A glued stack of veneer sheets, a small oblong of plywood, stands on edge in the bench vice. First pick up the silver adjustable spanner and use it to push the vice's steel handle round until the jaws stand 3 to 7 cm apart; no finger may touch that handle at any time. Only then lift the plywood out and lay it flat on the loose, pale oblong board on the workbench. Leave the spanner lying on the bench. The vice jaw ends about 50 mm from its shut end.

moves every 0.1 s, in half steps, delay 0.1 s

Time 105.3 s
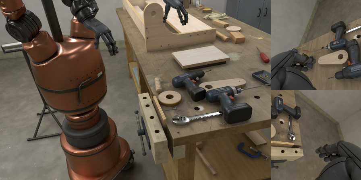C533 R465573436500600500579500438080t513490603i518589604m503590605r489590602e380485458 L536572497500600500422500563081t513510603i518411604m503411605r489410602e468490560

hold
R500504500 L500504500
R500514500e500514500 L500514500e500514500
R500528500e497530501 L500528500e499530502
R499540502e500542500 L499540502e500542500
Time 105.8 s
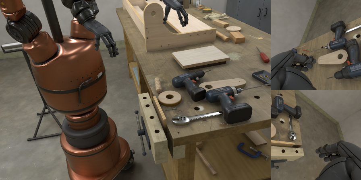C533 R465575436500600500579500438080t513490603i518589604m503590605r489590602e380486457 L536575497500600500422500563081t513510603i518411604m503411605r489410602e468491560

R500548500e503544499 L500548500e501544498
R500552500e505544498 L498552499e503544497
R500546500e503542499 L500546500e501542498
R500540500e500540500 L500540500e500540500
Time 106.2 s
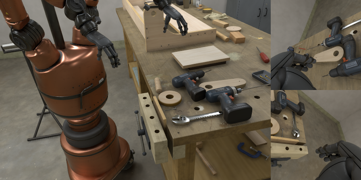C533 R465586436500600500579500438080t513490603i518589604m503590605r489590602e381495457 L536585497500600500422500562081t513510603i518411604m503411605r489410602e468501559

R497538501e499540502 L498538499e500540500
R497538501e497540501 L497538501e499540502
R500540500e500542500 L499538502e499540502
R500540500e500542500 L500540500e500542500
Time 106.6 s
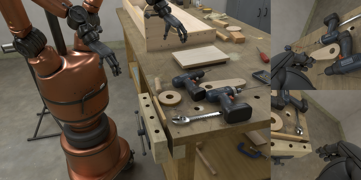C533 R465596436500600500579500438080t513490603i518589604m503590605r489590602e381506457 L536595498500600500422500563081t513510603i518411604m503411605r489410602e468512559

R500540500e500542500 L500540500e500542500
R500538500e498542499 L500540500e500542500
R500532500e495540502 L499532502e497540503
R500518500e492528503 L500518500e497528503
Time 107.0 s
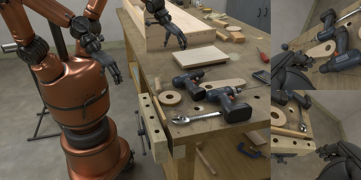C533 R465604436500600500579500438080t513490603i518589604m503590605r489590602e381515457 L536604498500600500422500563081t513510603i518411604m503411605r489410602e468521560

hold
hold
hold
hold
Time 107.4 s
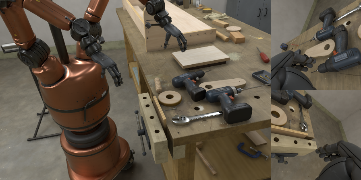C533 R465605436500600500579500438080t513490603i518589604m503590605r489590602e380517458 L536604497500600500422500562081t513510603i518411604m503411605r489410602e468522560

hold
Rt503501501i500502499
Rt526517502i501508496m500506499r500502499
Rt547543492i503522487m500515496r499510496
Rt545566475i504528481m500529488r498517493
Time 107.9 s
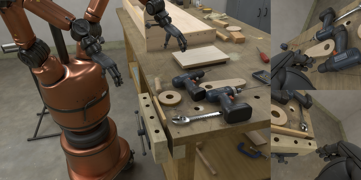C533 R465605436500600500579500438080t521493605i518590604m503591605r489590602e380517458 L536604497500600500422500562081t513510603i518411604m503411605r489410602e468522560

Rt516574462i504524481m500528486r496526483
Rt491557467i502512488
Rt483532481i501504495m501509493
Rt488512493i500502497m501505495r500502499
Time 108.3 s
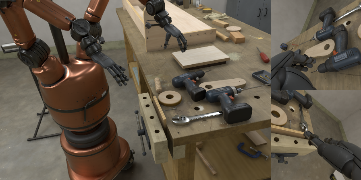C533 R465605436500600500579500438034t562573570i522618585m503623592r486616587e380517458 L536604497500600500422500562081t513510603i518411604m503411605r489410602e468522560

Rt494504499i499489506m500496502r500497503
Rt500499501i498469509m500476512r501484510
Rt502497503i498459505m500456510r502465510
Rt502497502i499465494m500455499r503457502
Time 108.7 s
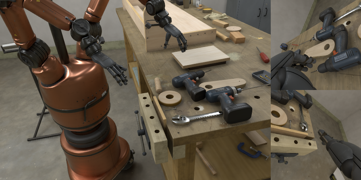C533 R465605436500600500579500438012t551585564i521603594m504617594r486613590e380517458 L536604497500600500422500562081t513510603i518411604m503411605r489410602e468522560

Rt502498501m500471494r502467495
hold
Rt502498501m500496498r500494496
hold
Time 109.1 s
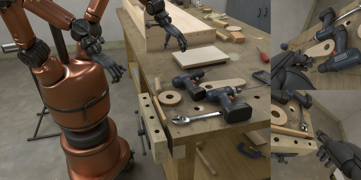C533 R465605436500600500579500438000t553582566i520568588m504572594r489568591e380517458 L536604497500600500422500562081t513510603i518411604m503411605r489410602e468522560

R496500498503498497500 L499502491501502498500
R494500493506496491500 L497508471502508496500
R490500487510494487500 L495516448502512496500t500497501i500502501m500501500r500501500
R485500483516492483500 L494522429502516494500t500491502i500505501m500503500
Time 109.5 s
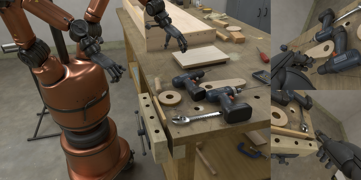C533 R465605436503600502580499440000t554581567i520568588m504571593r489566589e379517457 L536605495501600500424501564081t513510603i518411604m503411605r489410602e469522558

R486500481516492483500 L494522424503518493500t500496501i500503501m500502500r500502500
R487498484513494484500 L494518435503516493500t500501500i500499500
R489500489512494486500 L496516446502514494500t500504499
R491500490512494487500 L496516451502512496500
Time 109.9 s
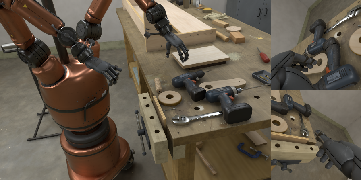C533 R462605432516598514583495444000t554580567i520568588m504571593r489566589e372517455 L535610479506600502433503574081t513506604i518413605m503413605r490412602e473527546

R492502488510494487500 L497516449502512496500t500501500i500501500m500501500r500501500
R490502487509494489500 L496514451502512496500
R489502489509494489500 L495514455502512494500t500499500m500501500r500501500
R491500490509494489500 L497512455502512494500
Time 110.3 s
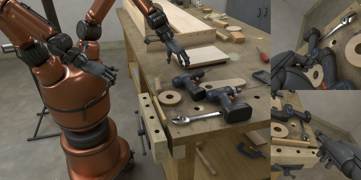C533 R461605430524595523585491447000t554580567i520568588m504571593r489566589e365522447 L534613468509600503440503580081t513508604i518417606m503413605r490413602e476531539

R492500488509496489500 L497514455502510496500
R491502485515494484500e451550445 L496518442502514494500t500497501i500498499m500501500r500501500
R486504481520490478500 L495526416503520493500t500486503i500504501m500505501
R480502475521488474500 L492532397504524491500t500497501i500498499m500502500r500502500
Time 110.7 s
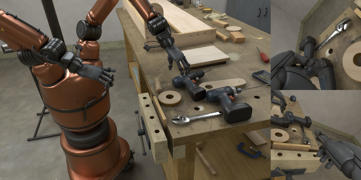C533 R460605428531590530586488450000t554580567i520568588m504571593r489566589e358529439 L534616458513599504447504585078t513507604i518418606m503414605r490414602e477534533

R480500470522488472500 L492534393505526489500t500484502i500506501m500506500
R483502474523488470500 L492532393505526489500t500504499i500495499m500500499r500502500
R484502476523488470500 L494532394504526491500t500491501i500501500m500503500
R483504478524488473500 L493530400504526491500t500508498i500493498m500499500r500502500
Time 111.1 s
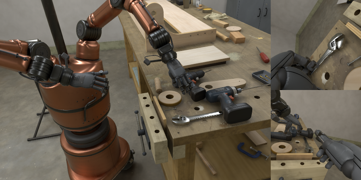C533 R456604423545576547586477454000t554580567i520568588m504571593r489566589e341555424 L532623435521598504464504593061t513495607i517423608m503419605r490416602e481548519

R483504478524486473500 L496528410502522490500i500496498r500502500
R483504478522486472500 L497522423501518492500i500495498m500499500
R484504476522488472500 L497518438500516494500i500496498
R485504479521488474500 L497510460500510496500i500496498
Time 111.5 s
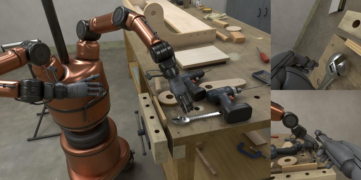C533 R453604418553556563585467458000t554580567i520568588m504571593r489566589e333585419 L531630416527596503481503598069t513502605i517421607m503418605r490418602e481568505

R488502482521490476500 L499504482
R489502485517492479500 Lt500495501i500495499m500502500
R492500488513492484500 L502498501500500500500t501482501i500502500m500506500
R495500491508494490500 Lt500501499i501497498m500501500
